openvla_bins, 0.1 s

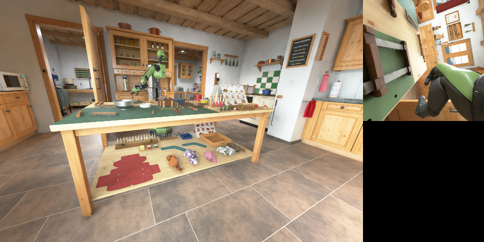R -685 -371 1735, -56 61 56, -68 6 -73, 19, tips 17 23 106, 17 71 107, 6 44 74, -10 40 66. Base. Camera 988, 2 -96 -27

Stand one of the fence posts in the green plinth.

127 123 135 139 136 132 50 128 128 128 128 128 128 128 128 128 128 128 128 128 128 128
